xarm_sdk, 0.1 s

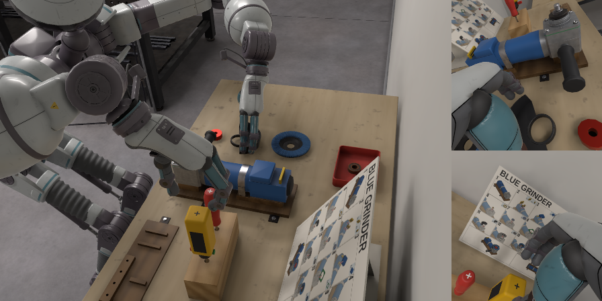R 675 -473 278, -1 0 -100, 99 -12 -1, 63, tips 21 16 153, 34 99 155, 10 100 155. L 648 -3 42, -18 -5 -98, -28 96 0, 119, tips 21 21 147, 30 -137 149, 6 -139 150. Base. Camera 908 -952 817, -25 72 -65, 96 25 -9
right.set_servo_cartesian([674.9, -473.3, 277.6, -179.7, 0.0, 83.2])
right.set_gripper_position(449)
right.move_thumb(21.2, 16.2, 153.1)
right.move_index(33.7, 99.2, 154.7)
right.move_middle(9.5, 99.7, 154.8)
left.set_servo_cartesian([647.7, -2.6, 42.2, -180.0, -10.7, -163.9])
left.set_gripper_position(850)
left.move_thumb(21.2, 21.5, 147.3)
left.move_index(29.7, -137.2, 149.2)
left.move_middle(6.1, -138.5, 150.3)
base.move(0.0, 0.0, 0.0)

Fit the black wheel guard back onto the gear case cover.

right.set_servo_cartesian([674.8, -473.5, 277.7, -179.7, 0.0, 83.2])
right.move_thumb(21.4, 16.3, 153.1)
right.move_index(34.0, 99.5, 154.8)
right.move_middle(9.5, 100.1, 154.8)
left.set_servo_cartesian([647.9, -2.7, 31.0, -179.9, -10.6, -163.8])
left.move_thumb(21.1, 21.6, 147.3)
left.move_index(29.6, -137.4, 149.1)
left.move_middle(6.1, -138.8, 150.3)
base.move(0.0, 0.1, 0.0)
